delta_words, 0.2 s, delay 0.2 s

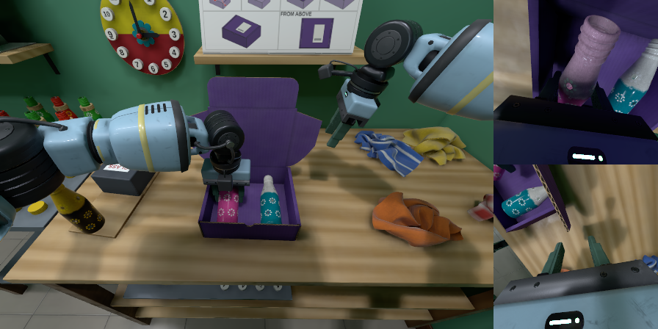R 217 277 404, -18 98 9, 21 -5 98, 46. L -48 422 321, -1 100 -1, 100 1 -4, 53. Base. Head 0 43. Camera 1250, 0 68 73, 100 0 0

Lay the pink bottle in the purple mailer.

R right 0 L down 30 away 2 tipaway 0 close 6 B500500500 E499500
